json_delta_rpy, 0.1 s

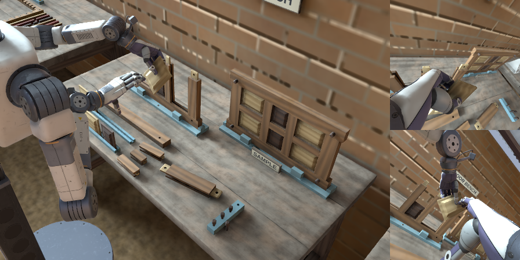R 427 -59 246, 70 -5 -72, 72 1 70, 96, tips 15 -28 114, 21 122 114, 4 123 115, -12 123 111, -29 119 90. L 562 -61 291, -20 -76 -62, -97 6 25, 12, tips 15 -33 124, 21 -61 124, 5 -59 125, -12 -56 121, -28 -58 110. Base. Camera -209 -1052 1098, 52 54 -66, 72 -69 1

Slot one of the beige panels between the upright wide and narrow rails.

{"right": {"position": {"x": -0.4, "y": 0.9, "z": 9.5}, "rotation": {"roll": 1.2, "pitch": -3.4, "yaw": -0.5}}, "left": {"position": {"x": -7.8, "y": 0.8, "z": -4.0}, "rotation": {"roll": -3.9, "pitch": 1.2, "yaw": 0.3}, "grip": 0.00}}
